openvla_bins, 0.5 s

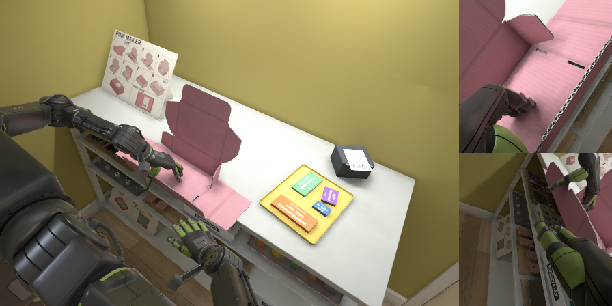R -109 296 771, -18 66 73, -46 -72 53, 30, tips 56 104 74, 27 143 97, 5 154 102, -18 145 98, -40 123 85. L -226 102 944, -15 78 61, -85 21 -48, 96, tips 15 13 123, 21 -102 125, 4 -105 125, -13 -107 122, -28 -104 102. Base. Camera 1565, 7 -74 -67

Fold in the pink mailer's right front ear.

128 128 128 128 128 128 79 128 128 128 128 128 128 128 128 128 128 128 128 128 128 128 121 124 139 123 168 166 255 128 128 128 128 128 128 128 127 128 128 128 128 128 128 128 128 128 128
